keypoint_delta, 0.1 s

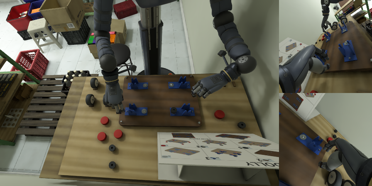R -157 631 306, 0 100 -1, 6 -1 -100, 47, tips 17 14 124, 24 76 125, 6 76 125, -10 41 66, -21 39 60. L 215 622 346, -32 94 -11, 89 34 30, 12, tips 15 -33 124, 23 -60 125, 6 -60 125, -10 -40 67, -21 -39 60. Camera 1548, -9 86 50, 99 11 0

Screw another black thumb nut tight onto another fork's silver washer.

R489497453492500495509500506t498503500i500500500m500500500r500500500l500500500 L499501499504501502496498499t500500500i500500500m500499500r500500500l500500500
